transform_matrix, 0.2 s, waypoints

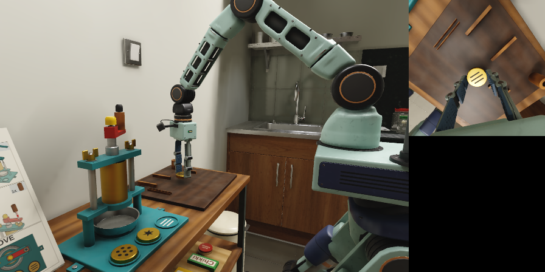R 549 -26 58, 1 0 -100, 89 -45 1, 50. Base. Camera 78 727 339, 45 -88 -17, -89 -46 1
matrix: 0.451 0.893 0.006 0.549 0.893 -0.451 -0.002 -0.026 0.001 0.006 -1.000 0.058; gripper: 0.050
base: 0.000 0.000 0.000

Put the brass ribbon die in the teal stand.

matrix: 0.777 0.629 -0.001 0.513 0.629 -0.777 -0.008 0.058 -0.006 0.006 -1.000 0.074; gripper: 0.041
